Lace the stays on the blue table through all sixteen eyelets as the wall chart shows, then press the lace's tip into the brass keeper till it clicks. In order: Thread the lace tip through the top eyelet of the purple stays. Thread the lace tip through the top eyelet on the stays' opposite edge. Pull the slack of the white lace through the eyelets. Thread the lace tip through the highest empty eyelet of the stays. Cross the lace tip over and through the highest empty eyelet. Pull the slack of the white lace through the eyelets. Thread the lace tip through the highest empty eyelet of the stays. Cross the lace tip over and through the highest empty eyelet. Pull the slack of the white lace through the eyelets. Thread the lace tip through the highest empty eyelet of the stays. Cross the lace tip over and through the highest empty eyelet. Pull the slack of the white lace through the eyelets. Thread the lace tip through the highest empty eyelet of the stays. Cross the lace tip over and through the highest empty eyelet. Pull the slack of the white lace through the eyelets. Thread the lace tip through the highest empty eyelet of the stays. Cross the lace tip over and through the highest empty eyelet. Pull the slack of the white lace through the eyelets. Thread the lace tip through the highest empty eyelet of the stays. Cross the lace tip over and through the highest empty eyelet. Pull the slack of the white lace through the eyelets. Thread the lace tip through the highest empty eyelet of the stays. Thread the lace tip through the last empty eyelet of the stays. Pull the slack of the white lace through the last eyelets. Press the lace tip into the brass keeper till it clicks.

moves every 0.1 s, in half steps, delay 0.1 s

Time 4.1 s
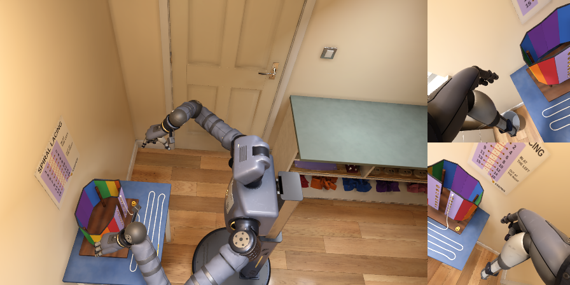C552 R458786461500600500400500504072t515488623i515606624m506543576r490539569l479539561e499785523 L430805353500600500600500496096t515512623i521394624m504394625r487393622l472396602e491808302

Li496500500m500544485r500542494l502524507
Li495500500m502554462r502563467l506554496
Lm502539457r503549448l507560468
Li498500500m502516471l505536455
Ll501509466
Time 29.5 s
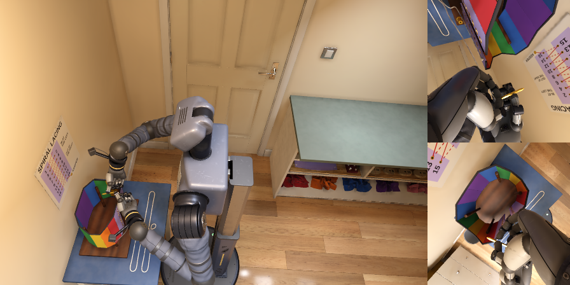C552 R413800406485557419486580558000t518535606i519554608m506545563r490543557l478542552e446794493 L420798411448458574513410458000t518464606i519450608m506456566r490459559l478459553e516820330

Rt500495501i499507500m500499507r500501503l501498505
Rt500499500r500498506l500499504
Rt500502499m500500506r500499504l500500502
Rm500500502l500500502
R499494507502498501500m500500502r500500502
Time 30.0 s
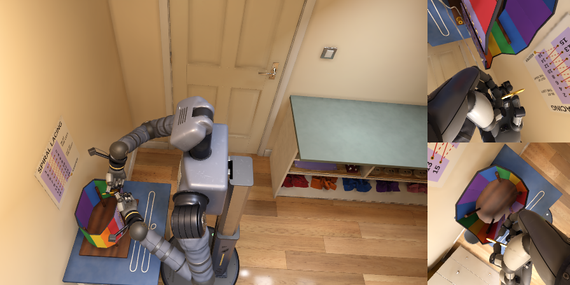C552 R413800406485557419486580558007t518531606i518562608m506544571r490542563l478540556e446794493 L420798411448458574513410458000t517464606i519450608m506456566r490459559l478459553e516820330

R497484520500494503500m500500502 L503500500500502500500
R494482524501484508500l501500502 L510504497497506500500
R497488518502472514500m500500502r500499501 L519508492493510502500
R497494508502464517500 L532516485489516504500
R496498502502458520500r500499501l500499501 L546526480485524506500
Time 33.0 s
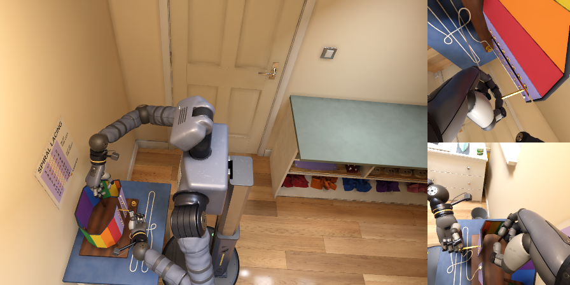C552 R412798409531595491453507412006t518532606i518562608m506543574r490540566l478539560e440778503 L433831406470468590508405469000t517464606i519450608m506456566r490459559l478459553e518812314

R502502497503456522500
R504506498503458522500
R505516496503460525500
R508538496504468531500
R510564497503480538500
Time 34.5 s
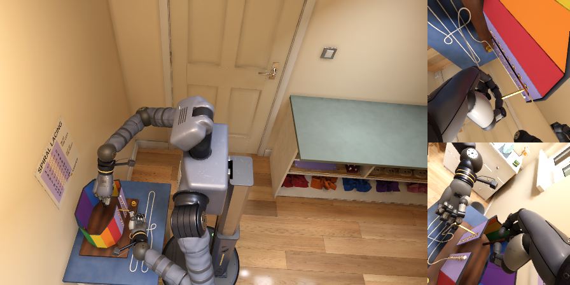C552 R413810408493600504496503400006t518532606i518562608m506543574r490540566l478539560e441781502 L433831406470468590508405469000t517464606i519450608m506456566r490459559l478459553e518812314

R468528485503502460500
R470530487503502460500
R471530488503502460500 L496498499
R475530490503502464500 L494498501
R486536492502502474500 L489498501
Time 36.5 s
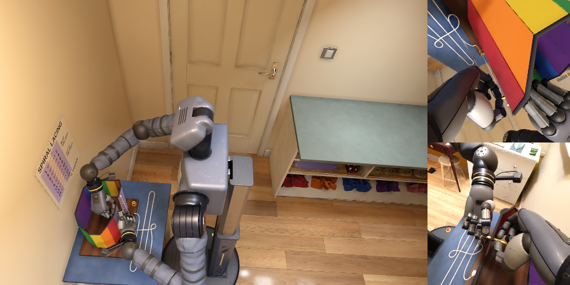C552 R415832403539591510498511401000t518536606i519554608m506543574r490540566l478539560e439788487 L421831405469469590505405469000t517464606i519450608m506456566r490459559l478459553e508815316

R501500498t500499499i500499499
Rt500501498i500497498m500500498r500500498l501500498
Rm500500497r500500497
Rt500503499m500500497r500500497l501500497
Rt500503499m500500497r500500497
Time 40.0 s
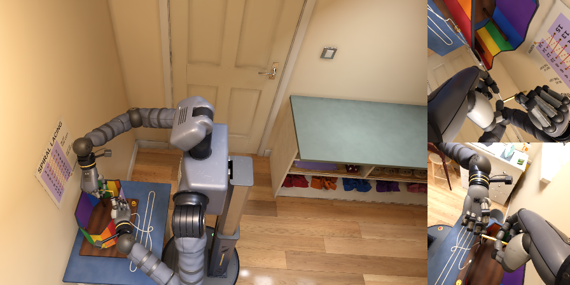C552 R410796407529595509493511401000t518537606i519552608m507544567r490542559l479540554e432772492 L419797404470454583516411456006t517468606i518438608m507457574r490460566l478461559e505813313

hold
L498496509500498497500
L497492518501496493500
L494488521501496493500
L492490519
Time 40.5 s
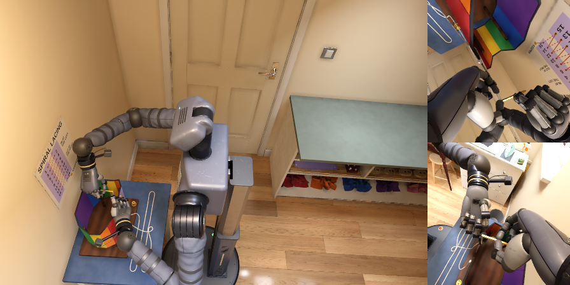C552 R410796407529595509493512401000t518537606i519552608m507544568r490542560l478540554e432772492 L418796407467454582514411456006t517468606i518438608m507457574r490460566l478461559e504814314

L494490518
L496492515
L498494509
hold
L500500500
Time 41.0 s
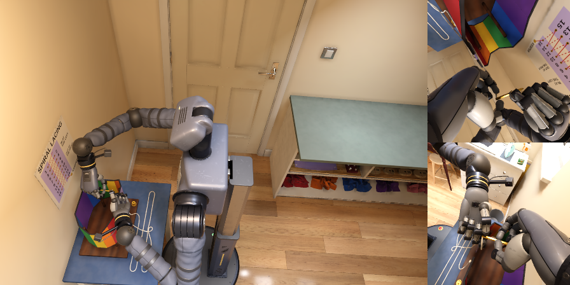C552 R410796407529595509493511401000t518537606i519552608m507544568r490542560l478540554e432772492 L417794410466455582513411457006t517468606i518438608m507457574r490460566l478461559e501816317

Lt500496500i500504500
Li501505500
Lt500496500i501505500
Li501505500
Li500505500
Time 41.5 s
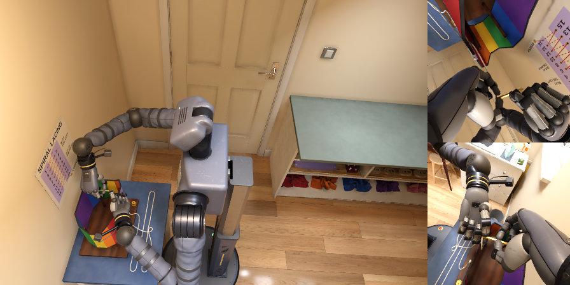C552 R410796407529595509493511401000t518537606i519552608m507544568r490542560l478540554e432772492 L417794410466455582513411457000t517464606i519443608m507457574r490460566l478461559e501816317

Lt500503500i500505500
Li500505499
Lt500500499i500501499
Lt500496499i500502498m500500498r500500498l501500499
Lm500500497r500500497l501500498
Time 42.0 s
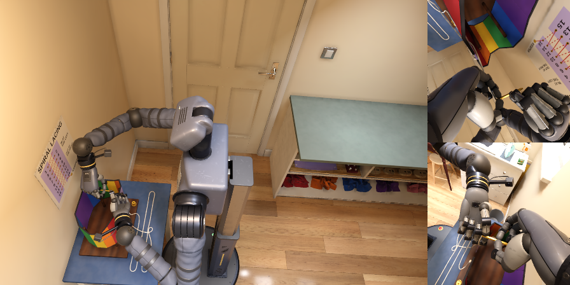C552 R410796407529595509493511401000t518537606i519552608m507544568r490542560l478540554e432772492 L417794410466455582513411457000t517466606i519448608m507457574r490460566l478461559e501816317

Lm500500497l500500497
Lm500500497r500500497
Lm500500497l500499498
Lr499499498
hold
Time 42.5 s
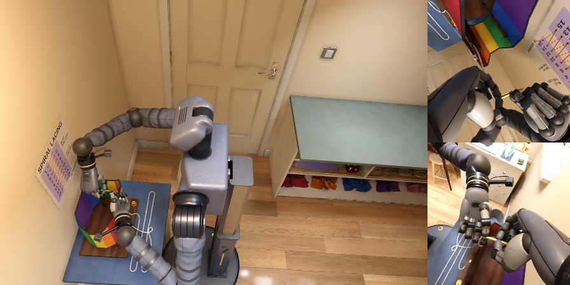C552 R410796407529595509493511401000t518537606i519552608m507544568r490542560l478540554e432772492 L417794410466455582513411457000t517464606i519448607m507457569r490459561l479460555e501816317

hold
Ri500498499
Rt500501500i500499500
Rt500499500i500501500
Rt500498500i500502500
Rt500496501i500504500
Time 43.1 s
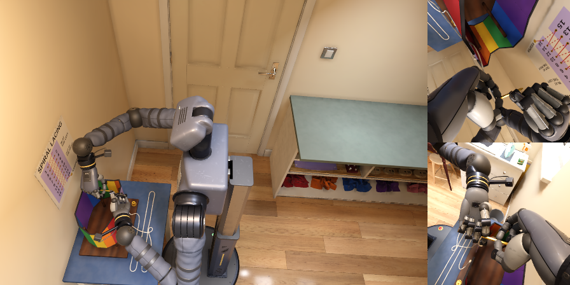C552 R410796407529595509493511401000t518536606i519552608m507544568r490542560l478540554e432772492 L417794410466455582513411457000t517464606i519448607m507457569r490459561l479460555e501816317

Rt500495501i499505500
Rt500495501i499508500m500499503r500500502l500500502
Rt500499499m500499504
Rl500500503
Rm499500503r500500502
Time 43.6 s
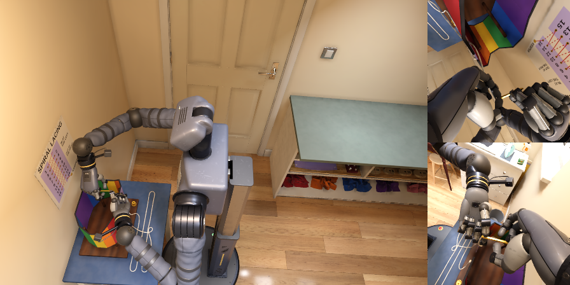C552 R410796407529595509493511401006t518532607i518561608m507543571r490542562l478540556e432772492 L417794410466455582513411457000t517463606i519448607m507457569r490459561l479460555e501816317

R502496501
R502480504495502496500m500500502r499500502l500500501e498490509
R501462511491504493500 L500502497499502502500
R503462525483506487500r500500502 L496504495494504511500
R504472541474510478500r500499501l501499501 L495506491491506521500
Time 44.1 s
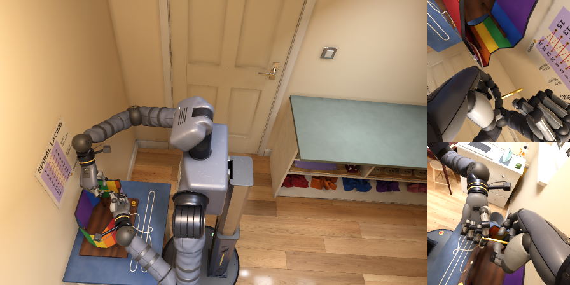C552 R411790409533594504492507401005t518532606i518562608m506543574r490541564l478540558e432771494 L417795410467455583514411457000t517463606i519448607m507457569r490459561l479460555e501816317

R507484553465514470500r500499501 L491508488488510531500
R506488561460514467500r500499501 L489510484485512539500
R508492562459514465500 L489512481481514544500
R509496557459516465500 L488512480480514545500
R512502547463516463500 L486512479482516547500
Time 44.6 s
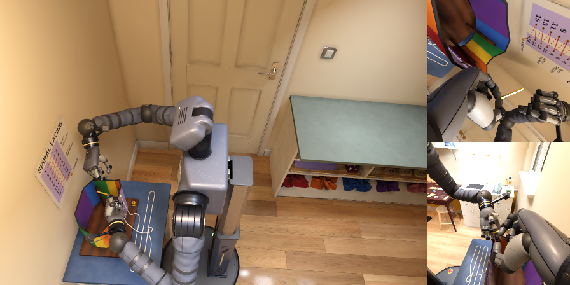C552 R413786422555578469477478405005t518532606i518562608m507543574r490540566l479539559e444780507 L415797406491460591539414466000t517463606i519448607m507457569r490459561l479460555e497813312

R515508537464516462500 L488512480482516547500
R517516521465516460500 L488510483482518547500
R519524508466518459500 L488506486483520545500
R522528497467518457500 L485502491484522543500
R524528496469518458500e564548499 L484502495483524542500
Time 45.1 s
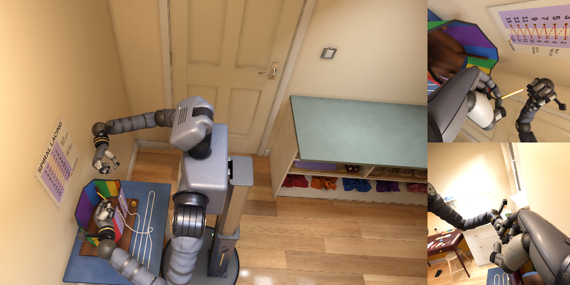C552 R418788427568540439452461421005t518532606i518562608m507543574r490540566l479539559e461794514 L413801402520477595567432470000t517463606i519448607m507457569r490459561l479460555e490811309

R525530494469516458500e566544496 L484502498481528541500
R525530494469516458500 L486500499481528541500
R523530493467518457500 L486498499483526542500
R525528494470518457500e582550473 L487498497483528542500
R525526497476516456500e588548465 L486498499482528539500
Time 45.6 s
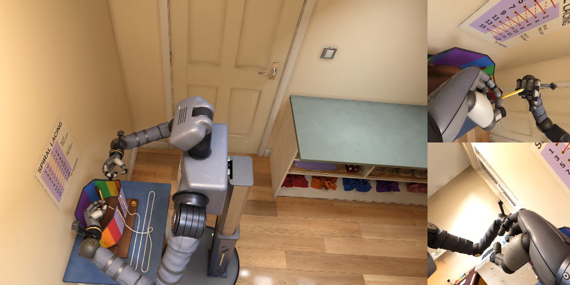C552 R424794425563493423426465442005t518532606i518562608m507543574r490540566l479539559e479806511 L410802401547505588580455460000t517463606i519448607m507457569r490459561l479460555e477808310

R524522501482516455500e589540467 L486500502482528539500
R520516510493512454500e579514496 L488502506483530538500i500502499
R517510518502508451500e568494520 L488502509483534535500m500499499
R514506524509506449500e559480535 L488504516480536532500t500498499
R515506527513506447500 L490506520480538530500t501497499i501503499r500499499l500500499
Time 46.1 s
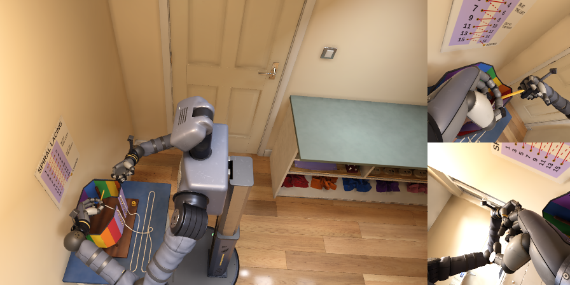C552 R429797427544463418411497454005t518532606i518562608m507543574r490540566l479539559e501813508 L407803401563537569578476442000t517463606i519448607m507456568r490459561l479460555e463804313

R514504528513506447500 L490506520480538530500m500500499r500499498
R514506524513506447500 L491508518480538530500m500500498l500500499
R515512517510506447500 L492508519481540528500t500496499i500504498l501500499
R515518509509506446500 L494508521481540528500
R515526504507508445500 L493508522482540529500
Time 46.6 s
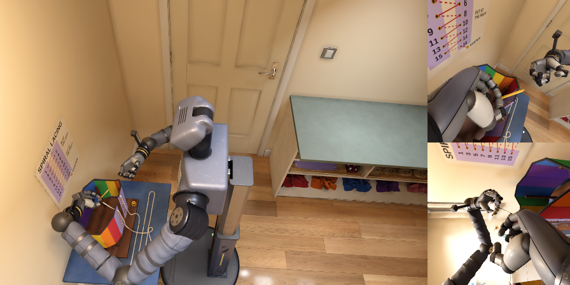C552 R432799433519457412419544461005t518532606i518562608m507543574r490540566l479539559e511801524 L405807405568564535558482421000t517463606i519449608m507456566r490458559l479460554e447796322

R515530497506510446500 L494508524482540529500r500500499
R516532492506510446500 L496510528482540527500
R517534491506510446500 L500512530483542525500
R516534492506510446500 L500514533485542526500
R516532492506510446500 L500514533485542526500
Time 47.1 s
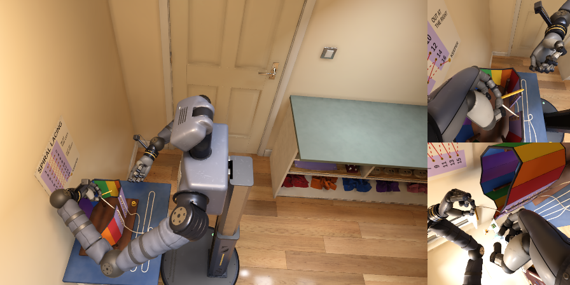C552 R435808431489460409448580471005t518532606i518562608m507543574r490540566l479539559e509787535 L403810411556583499530479407000t517463606i519448608m507456566r490458558l479460553e436789333

R513530493507510452500 L501512528486538522500
R512526494505508458500 L500510526487534520500t501497498
R510520497504506465500 L501508518489528517500e480476525
R506512499 L500504510t500498499i501503498m500500501r500500501e487482510
R503504500502500494500 Ll500500501
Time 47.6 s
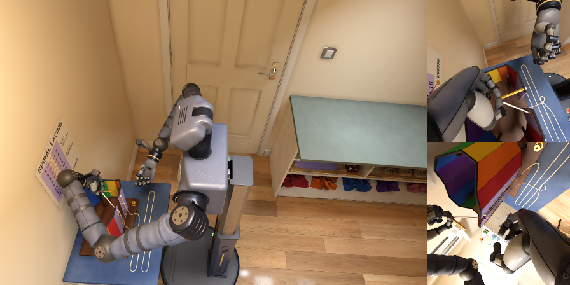C552 R437814430469471409480595477005t518532606i518562608m507543574r490540566l479539559e495774542 L403813417536590475505471404000t518463606i519449608m507456566r490458558l479460553e429783343

Lr500500501
L501498498500500500500m500500501r500500501
hold
hold
hold
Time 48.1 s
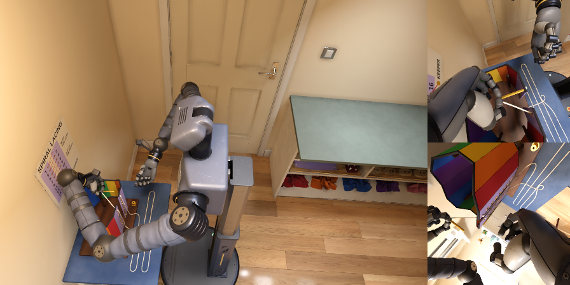C552 R437815430469472409481596477005t518532606i518562608m507543574r490540566l479539559e493773542 L403813417536590475505471404000t518463606i520449608m507456567r490458560l478460554e429782344

hold
hold
Re511508499
hold
Re517512498
Re521516496
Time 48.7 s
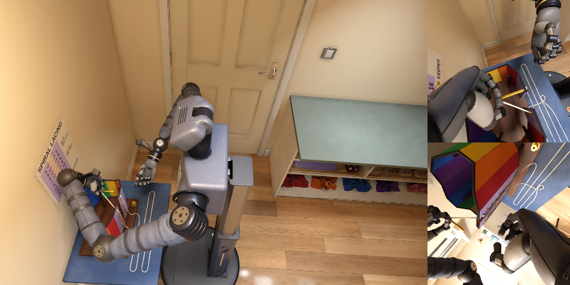C552 R437815430469472409481595477005t518532606i518562608m507543574r490540566l479539559e494773542 L403813417536590475505471404000t518463606i520449608m507456567r490458560l478460554e429782344

Re525520494
Re532524492
Re537530488
Re543534483
Re547538478
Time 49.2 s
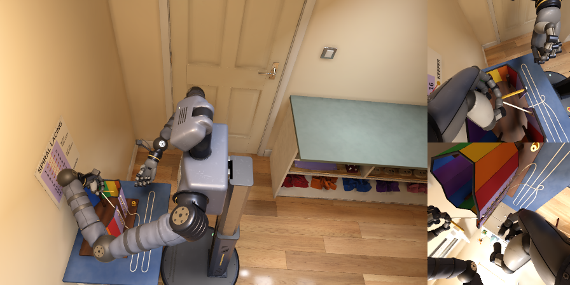C552 R437815430469472409481596477005t518532606i518562608m507543574r490540566l479539559e502779540 L403813417536590475505471404000t518463606i520449608m507456567r490458560l478460554e429782344

Re551542474
R501500498e556546467
Re557550459
Re559552450
Re562556439
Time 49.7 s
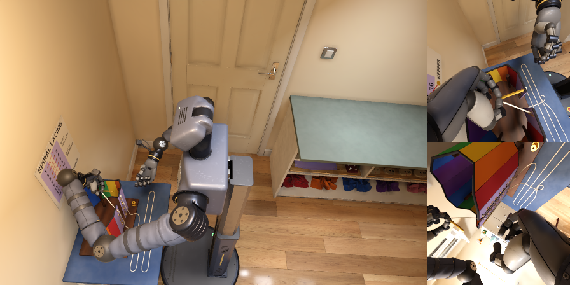C552 R437815430469472409481596477005t518532606i518562608m507543574r490540566l479539559e516790532 L403813417536590475505471404000t518463606i520449608m507456567r490458560l478460554e429782344

Re560556430
Re549546434
hold
hold
R499500502
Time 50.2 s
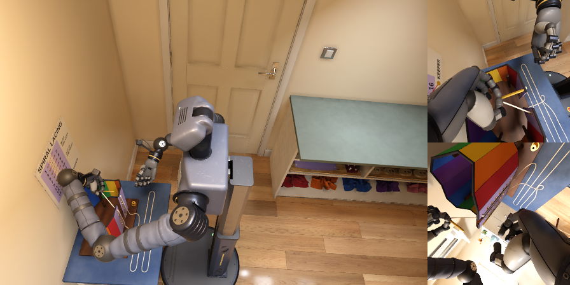C552 R437815430469472409481596478005t518532606i518562608m507543574r490540566l479539559e528802517 L403813417536590475505471404000t518463606i520449608m507456567r490458560l478460554e429781344

hold
hold
hold
R473540489496518495500 L500546503500496503500
R446578481495534491500e510556422 L498590509500490503500
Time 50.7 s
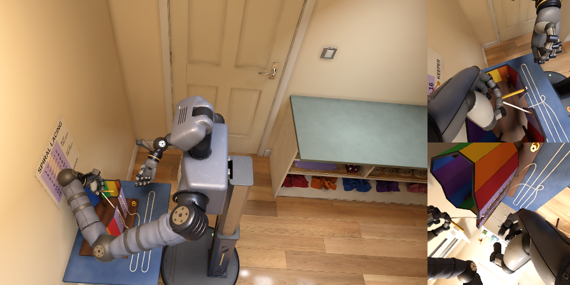C552 R437815430469472409481596477005t518532606i518562608m507543574r490540566l479539559e528802518 L403813417536590475505471404000t518463606i520449608m507456567r490458560l478460554e429782344

R441576472493532492500 L499592507500492503500
R452554468496520495500 L500566503500496503500
R463536466500510497500 L502548501
R473524466 L502538501
R483512469 L500520503
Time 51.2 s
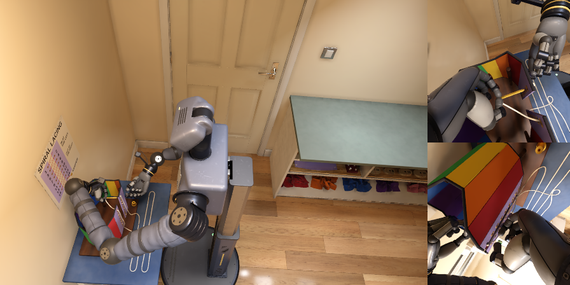C552 R424830423449471419481596477005t518532606i518562608m507543574r490540566l479539559e526814500 L403833418536590476510471405000t518463606i520449608m507456567r490458560l478460554e433789344

R492504471 L502508501
R498502470
R498500470
R499498482
hold
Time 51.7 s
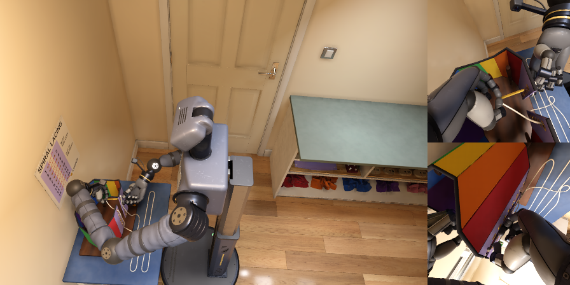C552 R421832415449471419481596478005t518532606i518562608m507543574r490540566l479539559e524818493 L403835418535591477510471405000t518463606i520449608m507456567r490458560l478460554e434790344

R500500500
hold
hold
hold
hold
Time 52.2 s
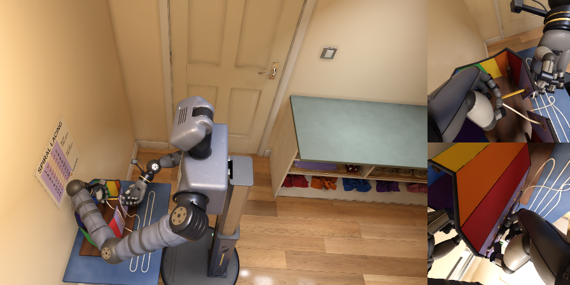C552 R421832415449471419481596478005t518532606i518562608m507543574r490540566l479539559e523818492 L403835418535591476510471405000t518463606i520449608m507456567r490458560l478460554e434790344

L500500500500498500500
hold
L506500499500498500500
L510500500
L513500500500498497500
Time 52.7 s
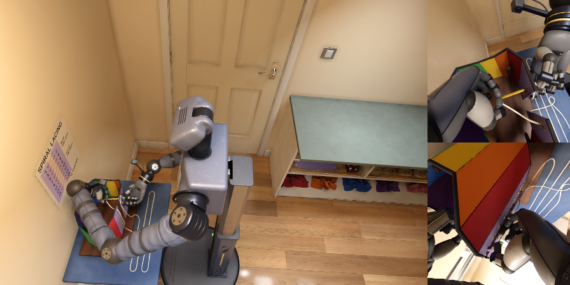C552 R421832414449471419481596478005t518532606i518562608m507543574r490540566l479539559e523818492 L403835418536591477511471405000t518463606i520449608m507456567r490458560l478460554e434791344

L516500499
L517500501498500496500
L518502499498500496500
R502500501501498496500 L519500502499498494500
R502500504499492492500 L520500500
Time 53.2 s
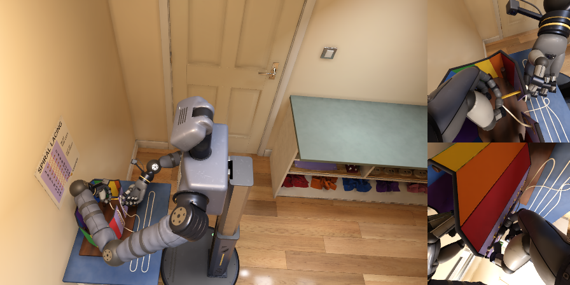C552 R421832414449471419481596478005t518532606i518562608m507543574r490540566l479539559e523818492 L407835418538589476511470405000t518463606i520449608m507456567r490458560l478460554e435792343

R499500507499484484500 L520500500500498497500
R500502510500478477500 L520500500499500494500
R500502513501476473500 L520500503499500494500
R500502513501476476500 L520498503499498494500
R499500507501484486500 L514498501
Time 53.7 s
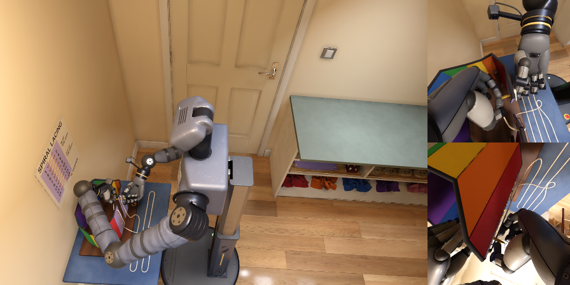C552 R421833416457479412500597476005t518532606i518562608m507543574r490540566l479539559e515817498 L413835419542588477511469405000t518463606i520449608m507456567r490458560l478460554e437794342

hold
hold
Rt499504500i500495499 L501500498
Rt499505500
Rt500504500i501495500
